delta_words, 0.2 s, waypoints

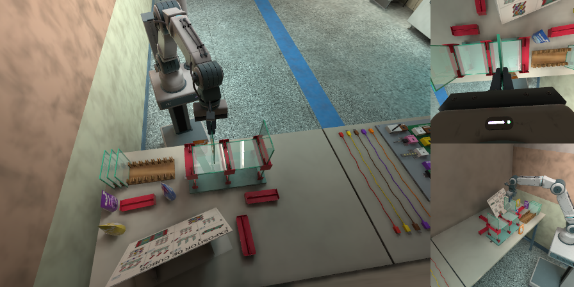R -20 589 421, 2 99 -17, -99 -1 -14, 4. Base. Camera 1825, -1 85 53, 100 1 0

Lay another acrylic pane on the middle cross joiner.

R right 50 down 19 away 1 tipaway 0 close 4 B500500500
